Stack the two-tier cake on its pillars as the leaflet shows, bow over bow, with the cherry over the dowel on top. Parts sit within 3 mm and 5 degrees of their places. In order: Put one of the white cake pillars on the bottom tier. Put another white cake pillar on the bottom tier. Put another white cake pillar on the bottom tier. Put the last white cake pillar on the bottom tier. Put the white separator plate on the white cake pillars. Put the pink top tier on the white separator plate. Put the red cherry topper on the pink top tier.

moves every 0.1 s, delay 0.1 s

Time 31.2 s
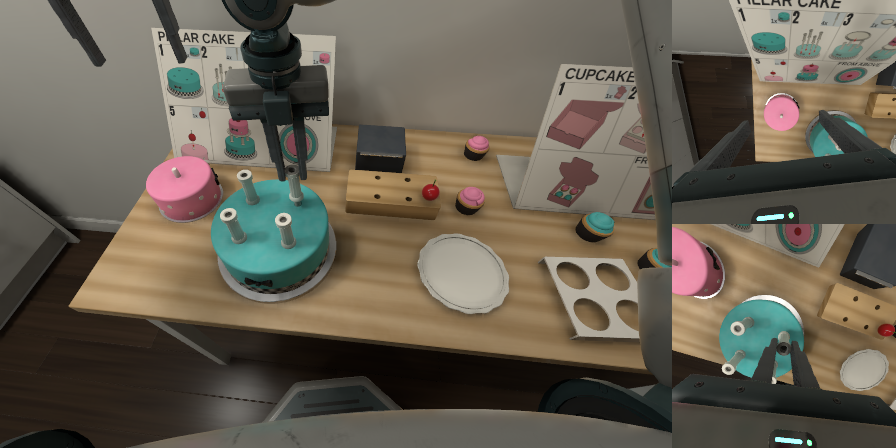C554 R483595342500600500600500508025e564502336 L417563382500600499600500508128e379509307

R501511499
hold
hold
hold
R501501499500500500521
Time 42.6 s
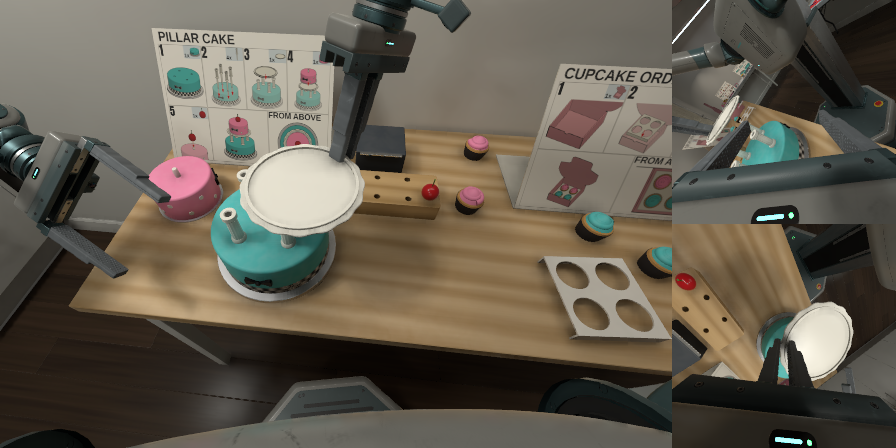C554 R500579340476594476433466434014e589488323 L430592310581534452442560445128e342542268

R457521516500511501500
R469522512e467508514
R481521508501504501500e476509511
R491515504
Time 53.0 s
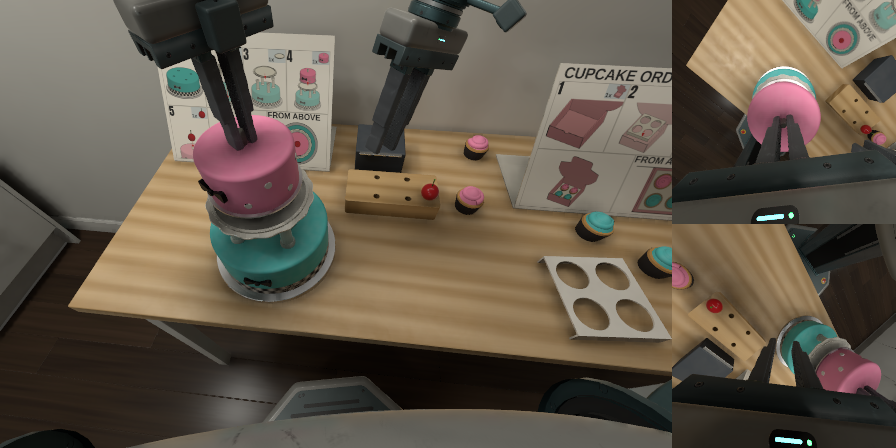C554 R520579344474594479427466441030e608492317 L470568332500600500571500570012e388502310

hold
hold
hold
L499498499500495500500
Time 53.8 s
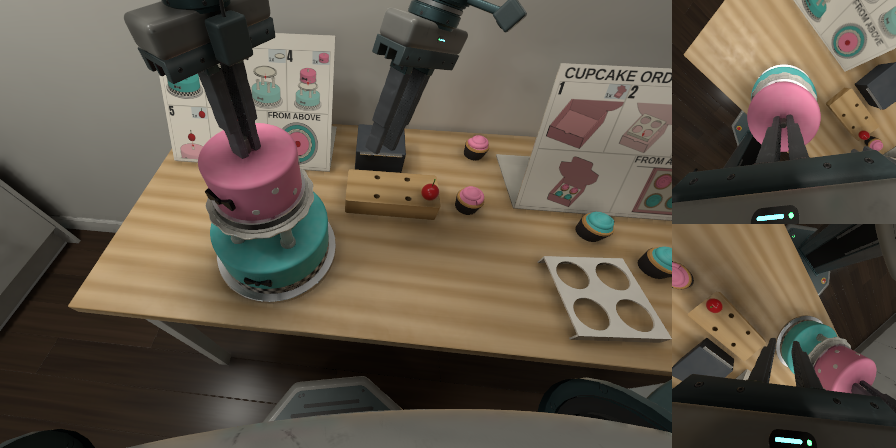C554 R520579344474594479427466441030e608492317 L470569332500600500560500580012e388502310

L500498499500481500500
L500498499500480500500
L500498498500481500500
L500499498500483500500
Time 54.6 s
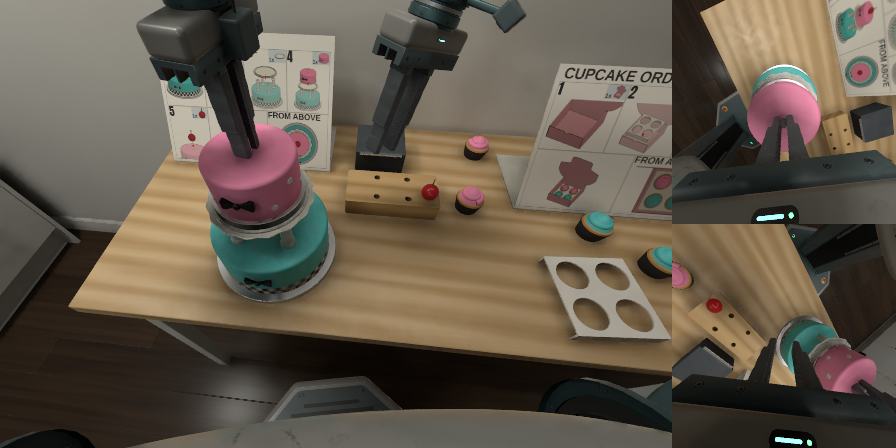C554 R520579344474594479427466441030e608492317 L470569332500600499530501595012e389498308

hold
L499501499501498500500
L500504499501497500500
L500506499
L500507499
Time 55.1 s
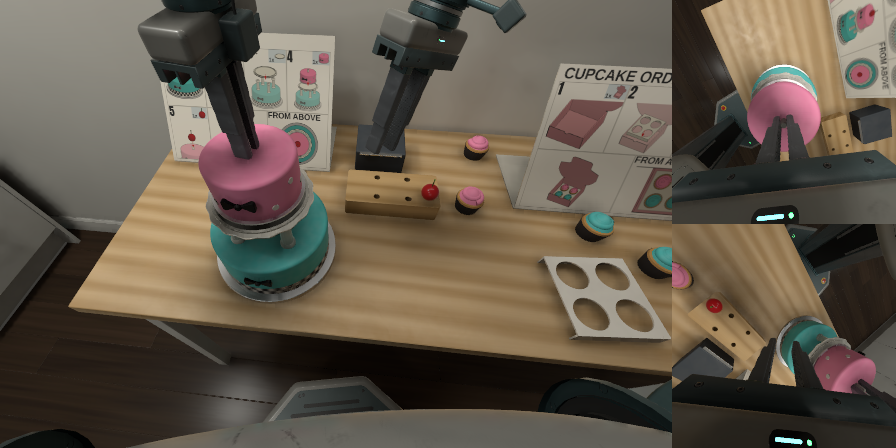C554 R520579344474594479427466441030e608492317 L470570332500600500528500596012e389498308

L500506499
L500506499
hold
hold
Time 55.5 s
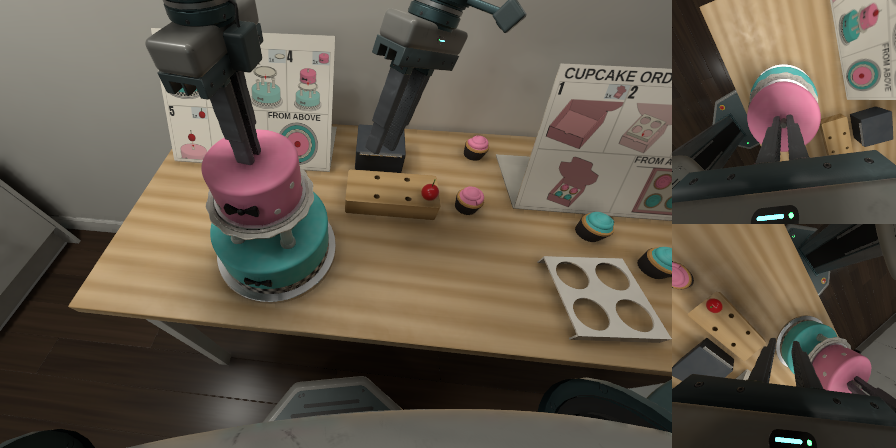C554 R520579344474594479427466441030e608492317 L470573332500600500527500596012e389500309

hold
hold
R500499499500500500526 L500500498500499500523
hold
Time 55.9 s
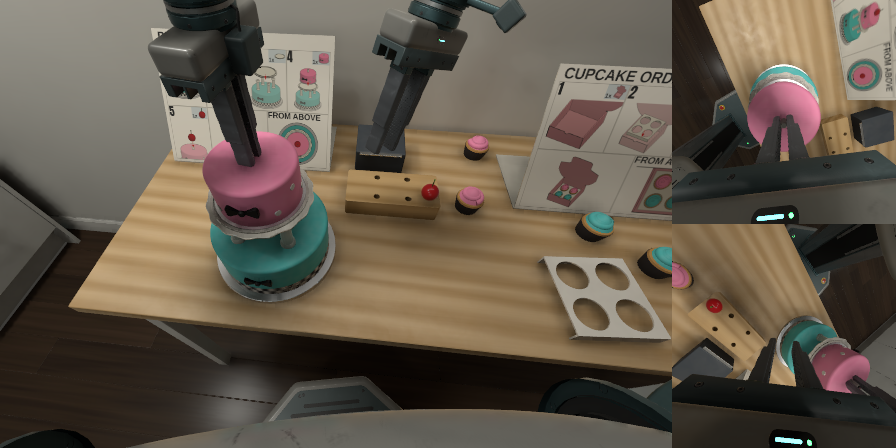C554 R520579344474594479427466441041e608492317 L470573332500600500527500596026e389500309

hold
hold
R506505502500501497500 L499490499e501495497
R517515508499504493500 L499474499e502488493
R529526515498507488500e498515512 L489464497e493486486
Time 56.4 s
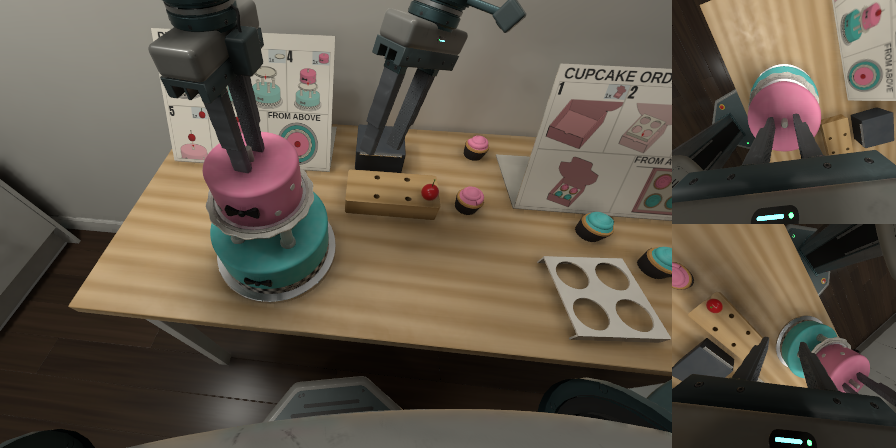C554 R521580345475595479426467442056e608493317 L470572332500600500526500596035e389498308

R538535520497509485500e500527519 L473466493e479492479
R542540523496510483500e500534522 L455477490e463502472
R544542524496511481500e499538524 L443489487e454512468
R544542523495511481500e495536523 L437498485e450518465
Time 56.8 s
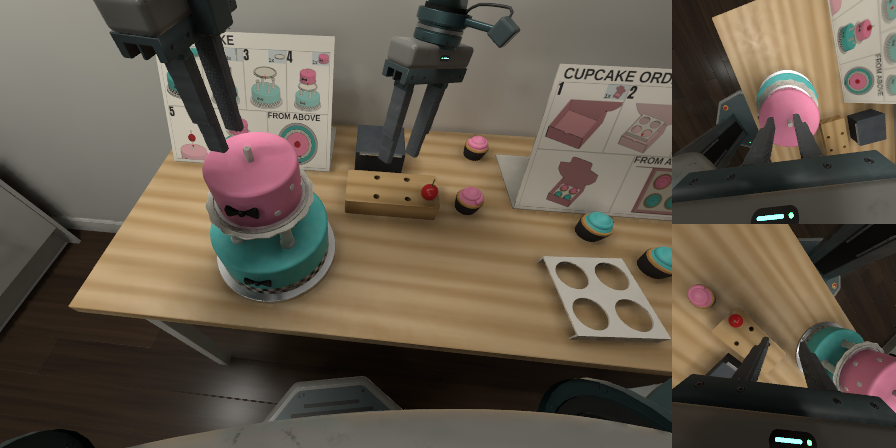C554 R533592352489597476416478451056e608502324 L461562330500600500526500596035e378497299

R545542523495511481500e494539523 L436502484e450522463
R542538521495510483500e491534521 L436502484e452524461
R536533517495508485500e491531518 L436502485e455526460
R526523512497506489500e492524513 L435503485e458527458
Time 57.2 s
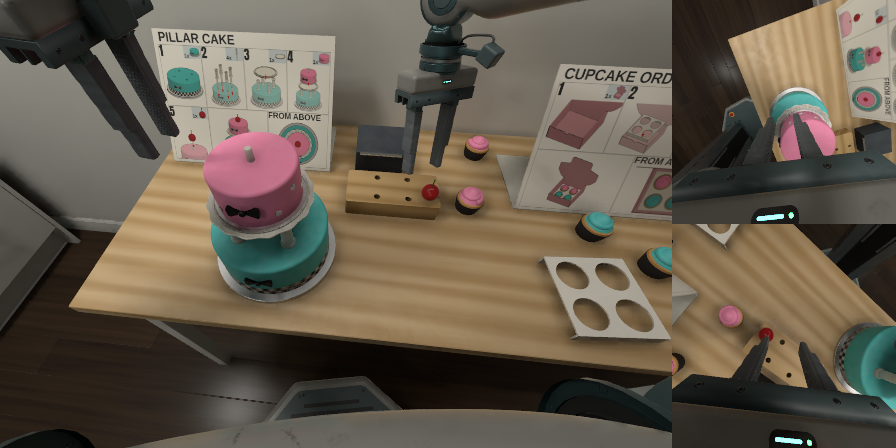C554 R548605359505595470407494463056e607514330 L440563325501600500526499596035e362505285

R514513506 L435503485
R506505502500501497500 L441503485
R502500500 L451502487
L465501491
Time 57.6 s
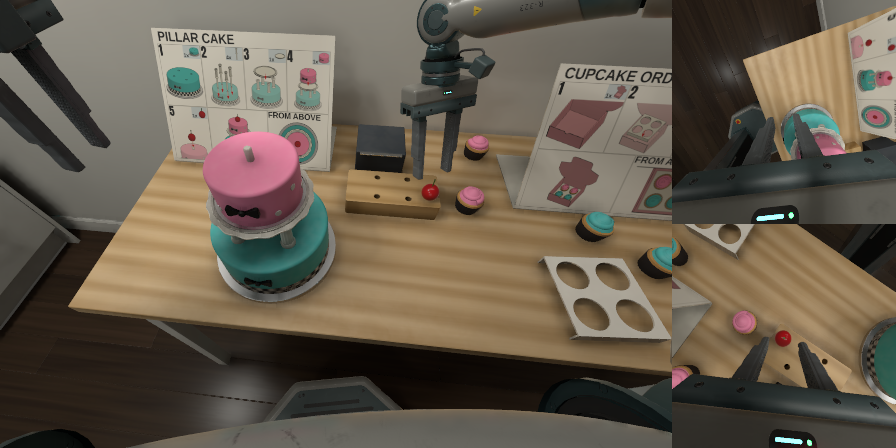C554 R553610362511594468406500467056e606517332 L419564321501600500526499596035e349514271

L481501495
hold
hold
hold
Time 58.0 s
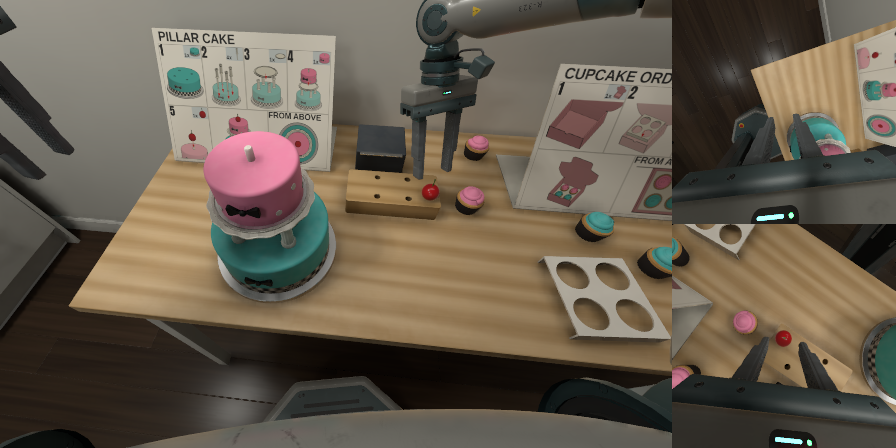C554 R553610362512594468406500466056e606517332 L412564320500600500526500596035e347517268

hold
R501510496
R503521494
R504529491e505522505
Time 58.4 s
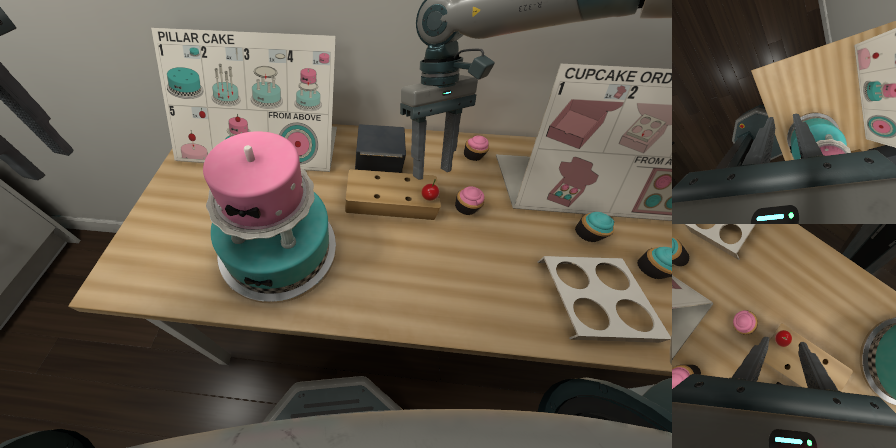C554 R553611362512594468406500466056e607518332 L412564319500600500526500596035e347517268

R504529491e509527504
R504524491e508523503
R503518492e504517503
R502510495
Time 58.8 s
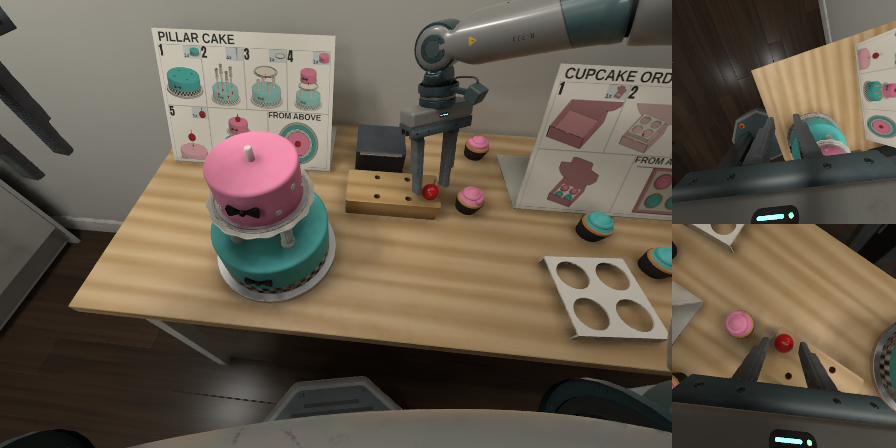C554 R554621359512594468406500466056e609525333 L412564319500600500526500596035e347517268

R501504497
L500499499
hold
hold
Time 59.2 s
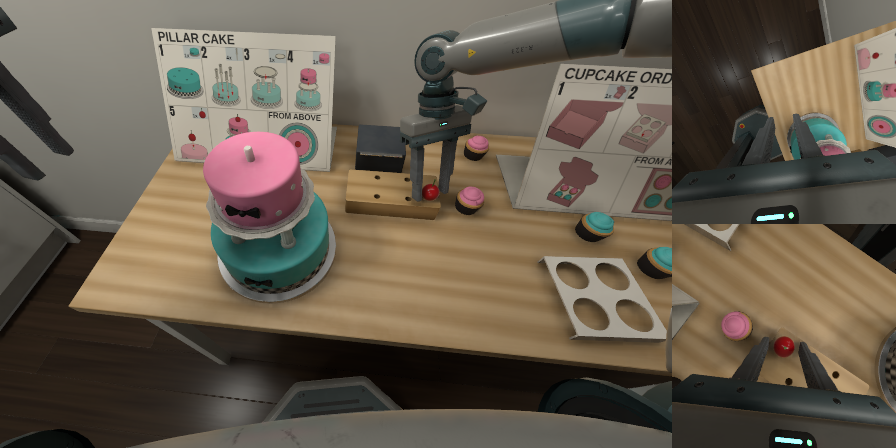C554 R554623358512594468406500466056e610526333 L412564320500600500526500596035e347517268

R500500499500500500460
R500500499500500500460
R500500499500500500460
R501499499500500500490
R501490499500500500490
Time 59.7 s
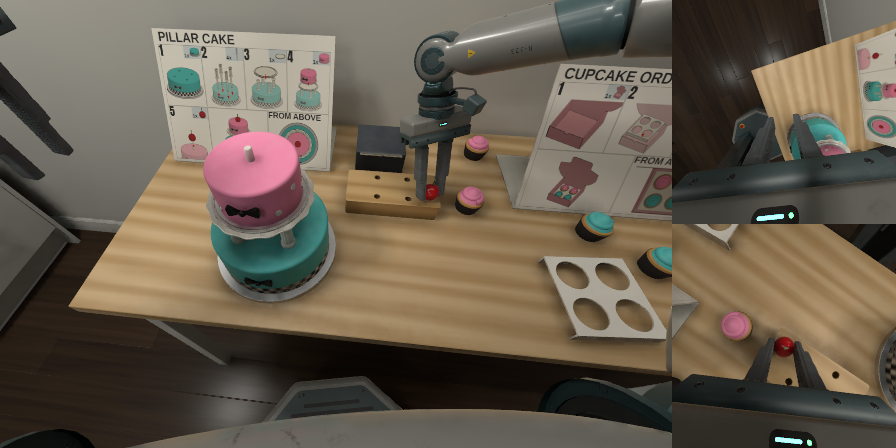C554 R554623358512594468406500466035e610526333 L412564320500600500526500596035e347517268

R501474499500500500490
R499456499500501500500
R496441498500503500500
R490435496500504500500
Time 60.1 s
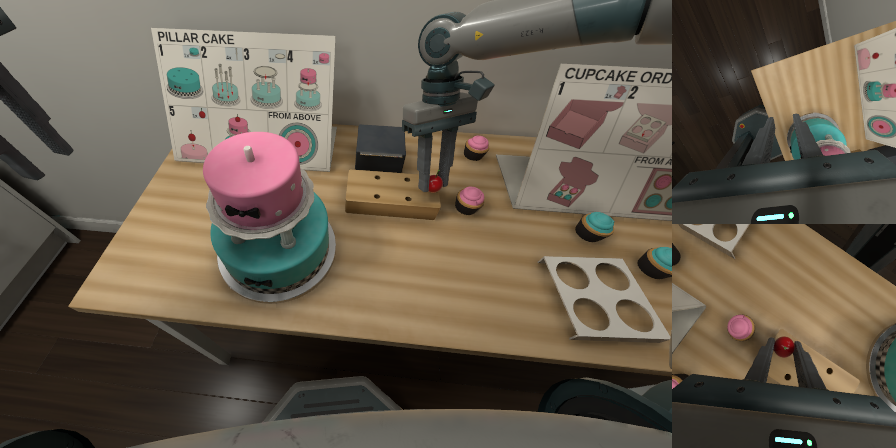C554 R554611358511594468405500468035e611521331 L412564319500600500526500596035e347517268

R483433493500504500500e490466492
R474437490499504500500e483466495
R465441487499505500500
R456448485499505500500
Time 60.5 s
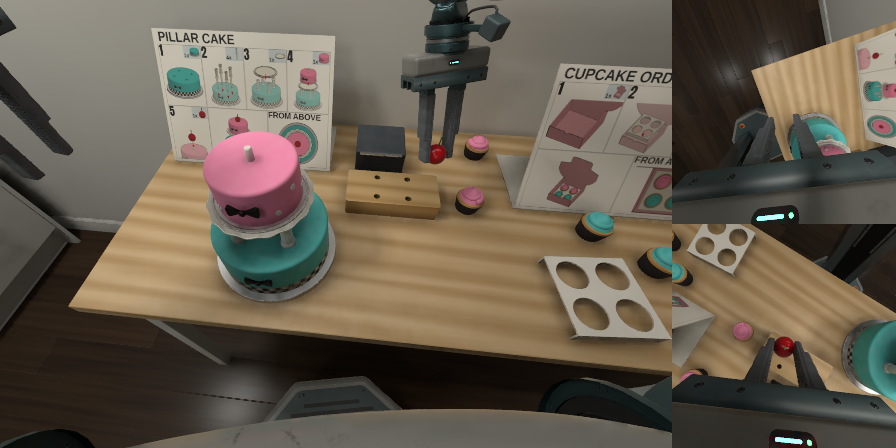C554 R546590356509594467404500472035e607509328 L412564320500600500526500596035e347517268

R449456482500505500500
R444464480500505500500
R440470479500505500500e457479505
R438474479499505501500e454481505
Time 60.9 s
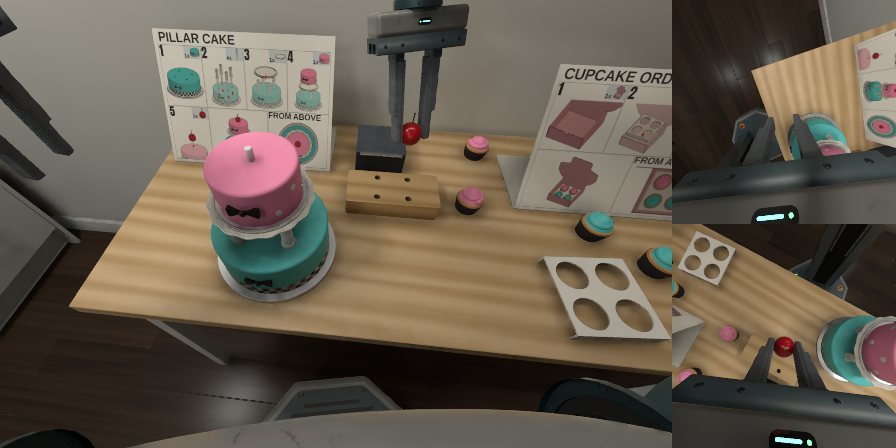C554 R528577350508594467402501478035e595501329 L412564320500600500526500596035e347517268

R437477478499505501500
R437478478500505501500
R437478478500505501500
R437478478500505500500
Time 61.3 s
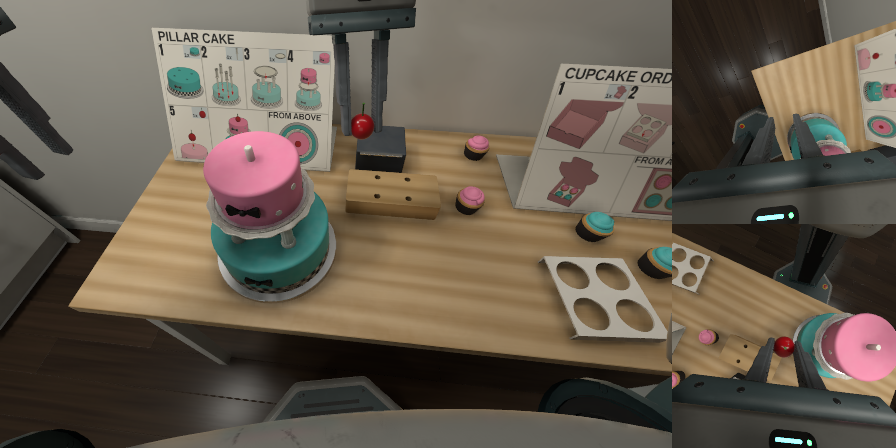C554 R506569343506594466401500484035e579494330 L412564320500600500526500596035e347517268

R437478478500505500500
R437478478500504500500e446487496
R437478477500504501500e446488493
R442483479500504501500
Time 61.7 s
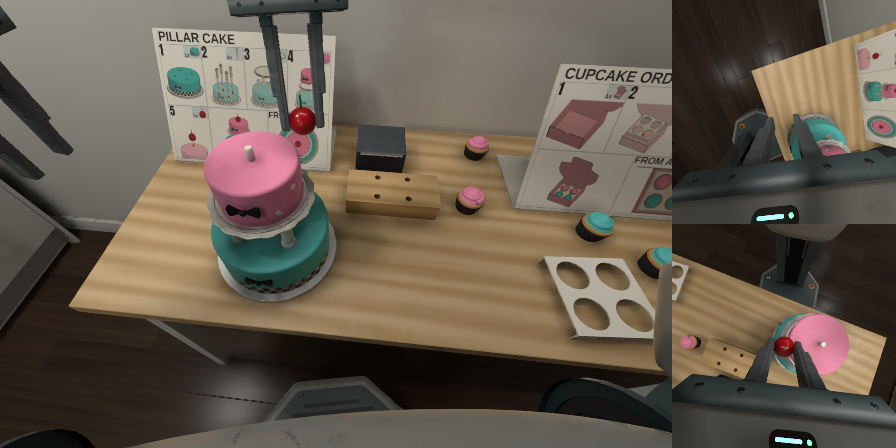C554 R485562336505594466401501489035e561490329 L412564320500600500526500596035e347517268

R451493482500504501500
R466500487
R482503493
hold
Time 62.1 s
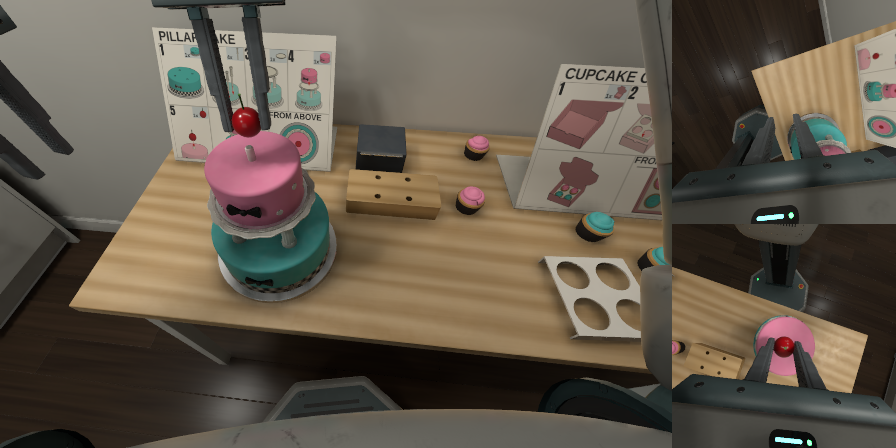C554 R472561332503594466400501492035e550489328 L412564320500600500526500596035e348517269

R499500498
hold
hold
R501506499
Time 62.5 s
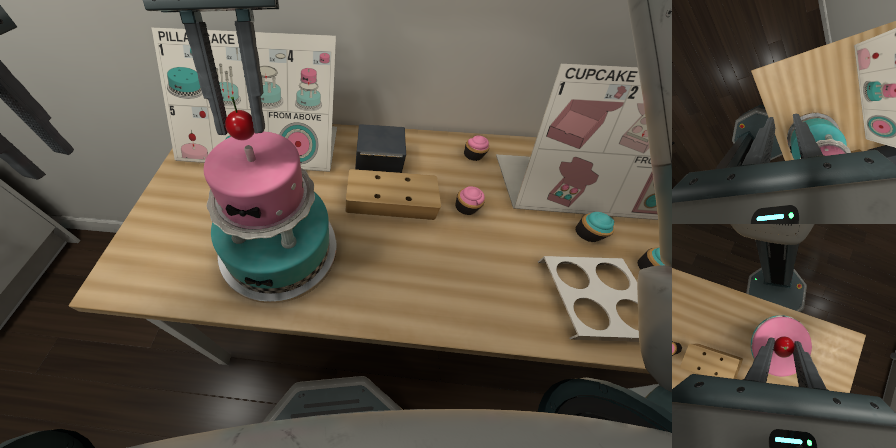C554 R471561331503594466400500492035e550489328 L412564320500600500526500596035e348517268

R501512500
R501516500
R501517500
R501516499
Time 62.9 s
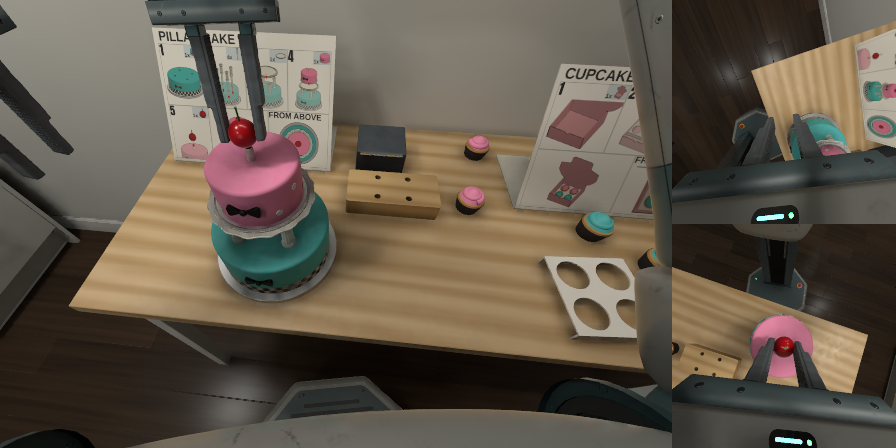C554 R471566332503594465400500492035e550491329 L412564320500600500526500596035e348517268

R502515499
R501513499
R501511499
R501507499
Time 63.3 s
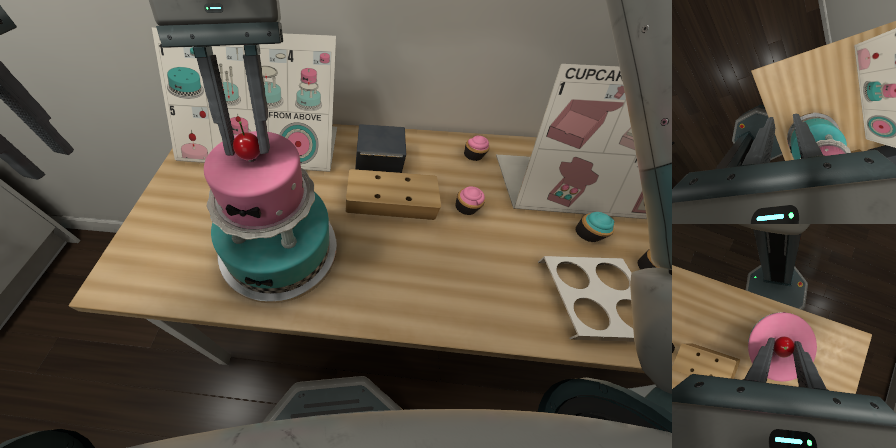C554 R471571332503594466400500492035e550493331 L412564320500600500526500596035e348517268

hold
hold
hold
R501499499500500500521
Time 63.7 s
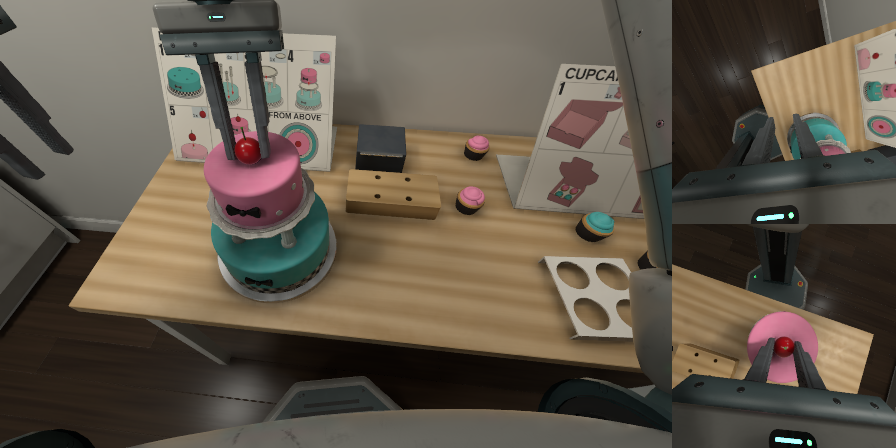C554 R471572332503594466400500492035e550494331 L412564320500600500526500596035e348517268

hold
hold
hold
R501497500
R501486504
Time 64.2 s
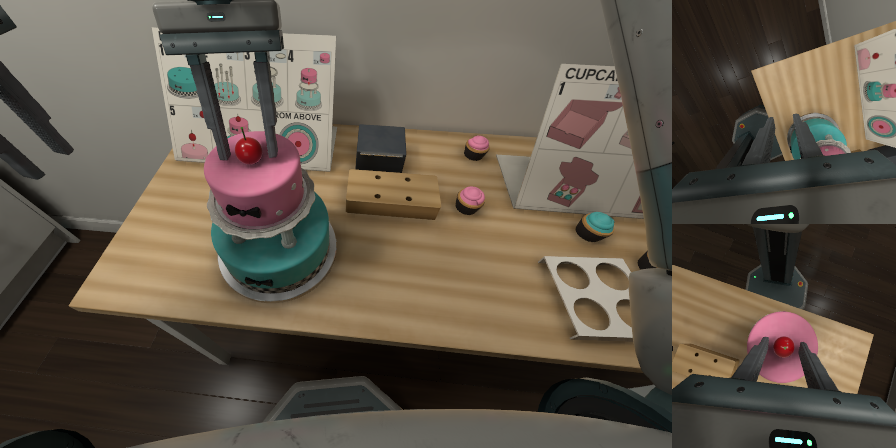C554 R471572332503594466400500492056e550494331 L412564320500600500526500596035e348517268

R500472508
R500460511
R500453511
R500448510e490485488
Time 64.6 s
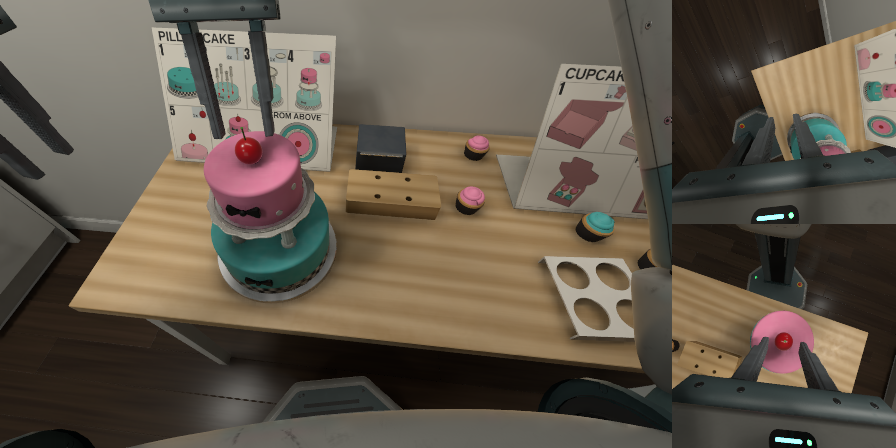C554 R470561335503594466400500492056e549491329 L412564320500600500526500596035e348517268

R501445509
R501448506
R501457504
R501473502
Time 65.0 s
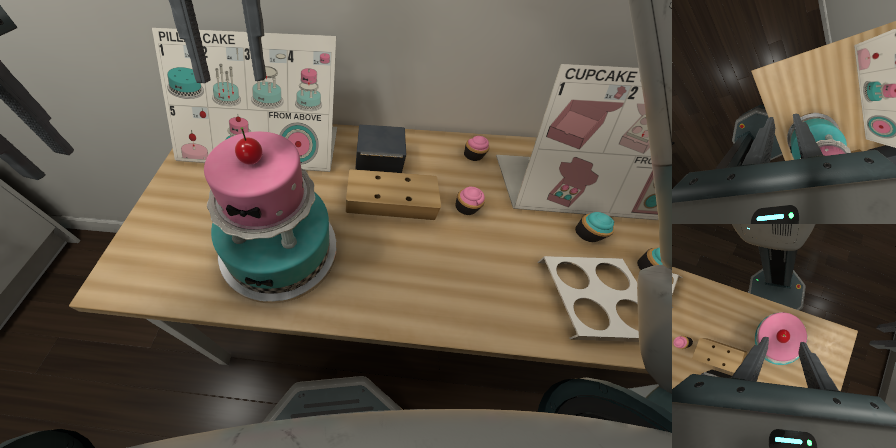C554 R470544338503594466400500492056e546486325 L412564320500600500526500596035e348517268

R501486501
hold
R502498499
hold
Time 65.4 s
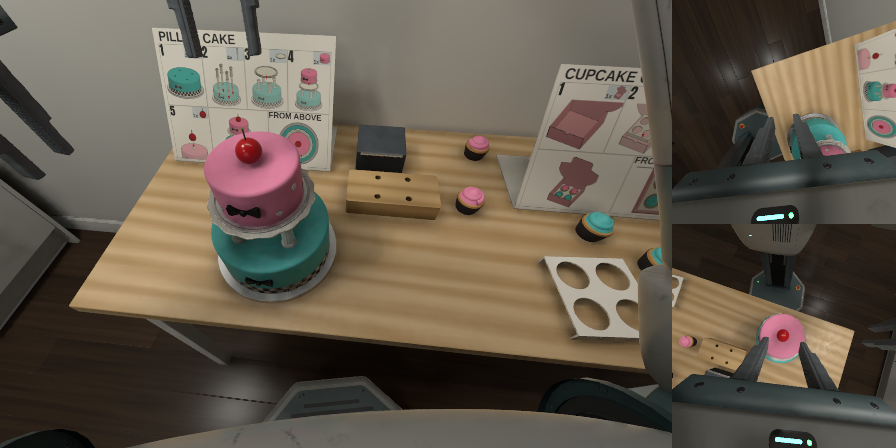C554 R470540339503594465400500492056e545485324 L412564320500600500526500596035e348517268

hold
hold
hold
hold
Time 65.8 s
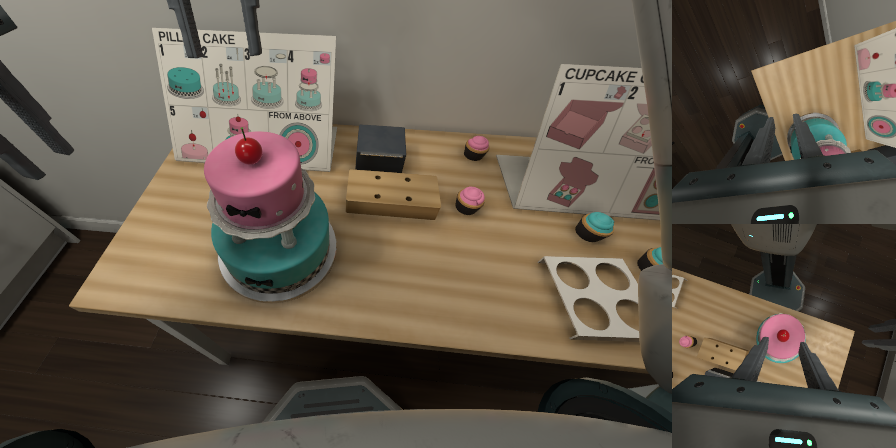C554 R470541338503594466400500492056e545485324 L412564320500600500526500596035e348517268

R502499499
hold
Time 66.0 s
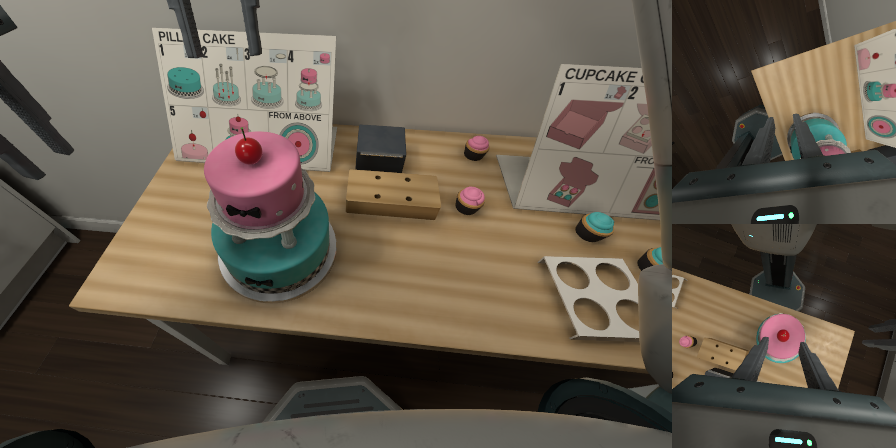C554 R470541338503594466400500492056e545485324 L412564320500600500526500596035e348517268

hold
hold
hold
hold
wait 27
done
